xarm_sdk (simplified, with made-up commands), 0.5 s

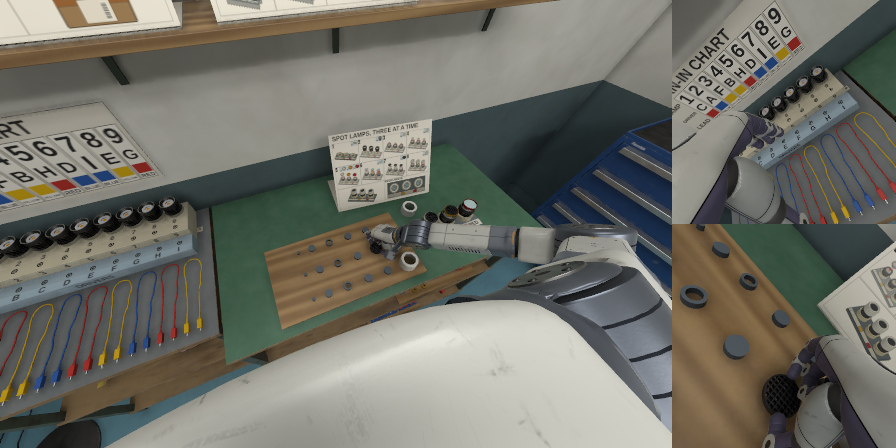R 433 -315 15, -1 5 -100, 94 33 0, 25, tips 16 19 107, 16 74 107, 7 44 68, -10 40 60, -21 40 54. L 412 470 401, 0 0 -100, -100 0 0, 96, tips 15 12 123, 21 -106 124, 4 -106 125, -13 -107 122, -28 -104 102. Base. Head -22 55. Camera 117 -27 746, 53 -21 -82, -37 -93 0
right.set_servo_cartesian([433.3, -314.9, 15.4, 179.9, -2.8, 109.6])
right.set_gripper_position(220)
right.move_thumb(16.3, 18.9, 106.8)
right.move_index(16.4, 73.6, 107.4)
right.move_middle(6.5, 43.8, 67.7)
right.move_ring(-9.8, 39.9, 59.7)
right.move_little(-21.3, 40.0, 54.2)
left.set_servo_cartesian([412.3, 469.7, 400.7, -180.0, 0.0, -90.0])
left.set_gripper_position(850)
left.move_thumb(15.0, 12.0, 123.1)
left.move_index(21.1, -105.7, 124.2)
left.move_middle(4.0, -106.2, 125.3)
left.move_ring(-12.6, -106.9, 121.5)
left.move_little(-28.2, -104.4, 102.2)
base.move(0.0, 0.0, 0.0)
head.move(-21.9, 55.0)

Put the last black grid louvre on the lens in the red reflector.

right.set_servo_cartesian([433.5, -316.2, 29.1, 179.9, -2.8, 109.6])
right.set_gripper_position(88)
right.move_thumb(16.4, 22.5, 105.6)
right.move_index(17.5, 69.7, 106.4)
right.move_middle(6.5, 44.8, 64.1)
right.move_ring(-9.7, 42.7, 57.1)
right.move_little(-21.3, 41.0, 52.2)
left.set_servo_cartesian([412.4, 469.5, 400.8, -180.0, 0.0, -90.0])
base.move(0.0, 0.2, 0.0)
